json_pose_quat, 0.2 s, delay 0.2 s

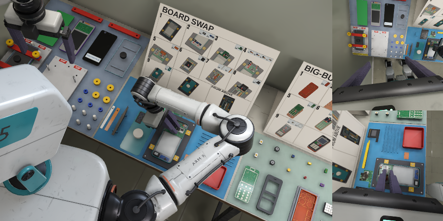R 405 -290 887, 1 -43 -90, -97 23 -12, 12. L 428 105 1168, 0 0 -100, 0 -100 0, 128. Base. Camera -85 -278 2031, 43 2 -90, 20 -98 7
{"right": {"position": [0.405, -0.290, 0.887], "rotation": [0.132, 0.594, -0.773, 0.180], "gripper": 0.012}, "left": {"position": [0.428, 0.105, 1.168], "rotation": [0.000, 1.000, 0.000, 0.000], "gripper": 0.128}, "base": [0.000, 0.000, 0.000]}

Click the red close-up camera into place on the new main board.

{"right": {"position": [0.404, -0.277, 0.890], "rotation": [0.169, 0.605, -0.766, 0.138], "gripper": 0.000}}
